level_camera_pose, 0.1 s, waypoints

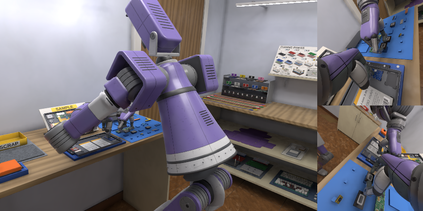R -158 490 1235, 0 100 0, -68 0 -74, 17, tips 17 24 107, 18 68 108, 7 44 67, -10 41 60. L -243 489 1162, 0 100 2, 4 2 -100, 0, tips 21 -44 80, 18 -43 123, 7 -43 74, -10 -40 66. Base. Camera 1316, 1 25 97, 100 -5 0
R460622559500600500432500426017t500500500i500500500m500500500r500500500 L439622540500600502504502400000t500500500i500500500m500500500r500500500 B500500500

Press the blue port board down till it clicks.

R460621559501600500432501426013t500503499i500497499r500499501 L439626539500600500505500400000t501499501i498491503r500499500
